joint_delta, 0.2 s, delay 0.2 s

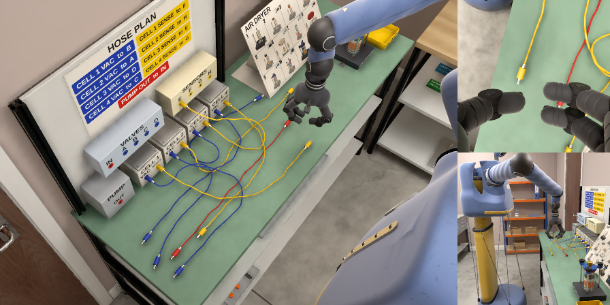R joints 101 61 -122 124 -68 -9 129, 571 -376 138, 1 0 -100, 93 37 1, 18, tips 0 -21 159, 15 20 160, -15 19 160. Torso joints 878. Base. Camera 115 464 1319, 39 -40 -83, -72 -70 0

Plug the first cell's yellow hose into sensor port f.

R436519488477545446537501t500500500i500500500m500500500 T501 B500500500
